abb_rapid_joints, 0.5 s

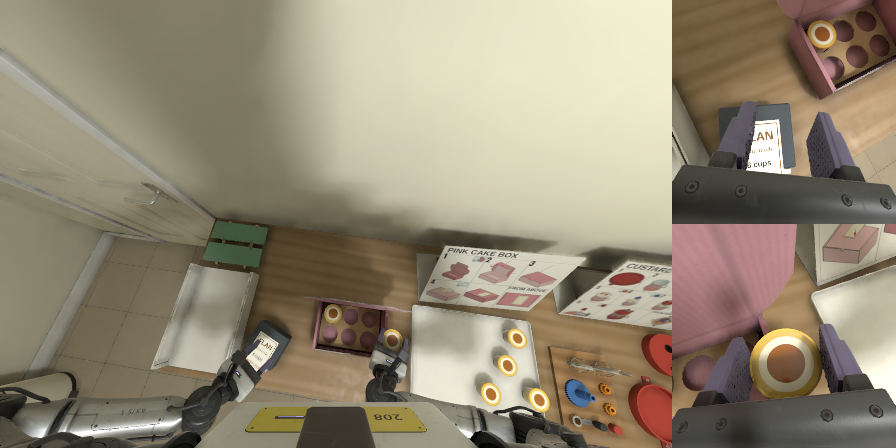R joints -16 34 -76 113 -60 -98 -79, 133 -178 148, 72 -39 -57, -38 -91 14, 62. L joints 0 68 -95 131 -58 -44 -96, 102 212 202, 52 -48 -70, -68 -73 0, 50. Torso joints 749. Base. Head 0 69. Camera 216 0 932, 36 0 -93, 0 -100 0
T_ROB_R: MoveAbsJ [-15.6,33.7,-76.2,113.1,-59.9,-97.6,-78.7], vmax, fine, tool0;
T_ROB_R: g_MoveTo 61.7;
T_ROB_L: MoveAbsJ [-0.1,68.3,-95.3,131.1,-58.0,-44.4,-95.8], vmax, fine, tool0;
T_ROB_L: g_MoveTo 49.7;
Set_torso [748.6];
Set_base [0.0,0.0,0.0];
Set_head [0.0,68.7];

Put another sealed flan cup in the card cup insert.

T_ROB_R: MoveAbsJ [-9.9,26.3,-75.7,108.1,-57.5,-94.0,-85.1], vmax, fine, tool0;
T_ROB_R: g_MoveTo 56.2;
Set_base [0.0,-0.1,0.0];
